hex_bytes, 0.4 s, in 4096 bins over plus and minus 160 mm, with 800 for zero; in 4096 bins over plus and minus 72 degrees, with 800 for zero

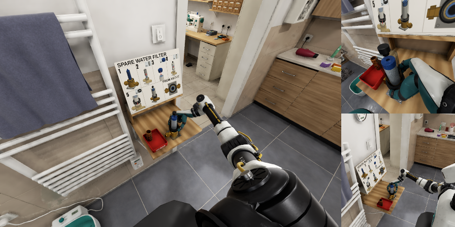R 29 616 532, -49 71 -51, -72 0 69, 56, tips 15 10 124, 24 81 125, 6 81 125, -10 41 66, -22 39 60. Base. Head -35 43. Camera 684, 1 69 72, 100 -1 0

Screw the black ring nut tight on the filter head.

81480780489080777196880186B7F48007EC8017FE7E67F58018007DE8098017D9800800800800800
